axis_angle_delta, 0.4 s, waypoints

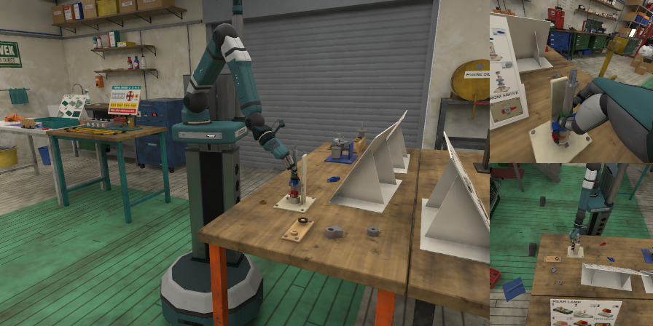R 307 490 134, -22 48 -85, 91 42 0, 9, tips 16 30 124, 16 62 126, 7 45 63. Base. Camera 1447 654 471, -92 -28 -26, -29 96 -2

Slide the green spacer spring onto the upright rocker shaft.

position: 0.0 0.0 -0.2; rotation: -0.82 0.01 -0.57 0.1; gripper: 0.7; thumb: 0.0 -0.1 0.0; index: 0.0 0.1 0.0; middle: 0.0 -0.1 0.0
base: -0.1 0.0 0.0
